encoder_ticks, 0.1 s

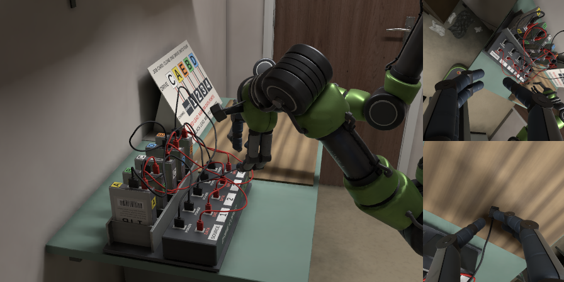R joints 16 10 94 29 -79 125, 562 -311 70, 0 -6 -100, -78 -63 4, 20, tips 0 -23 146, 12 8 147, -12 21 147. L joints 22 6 137 61 -103 139, 470 221 315, 27 -27 -92, 52 -77 38, 32, tips 0 25 145, 12 -24 147, -12 -24 146. Torso joints 722. Base. Camera 329 954 690, 24 -87 -43, -97 -25 -2
2230,2160,3118,2382,1143,3471,20,0,-23,146,12,8,147,-12,21,147,2295,2115,3606,2742,876,3631,32,0,25,145,12,-24,147,-12,-24,146,722,0,0,2048

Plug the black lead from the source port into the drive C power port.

2230,2155,3073,2385,1189,3451,20,0,-22,146,12,8,147,-12,21,147,2295,2115,3606,2742,876,3631,32,0,25,145,12,-24,146,-12,-24,147,722,0,0,2048
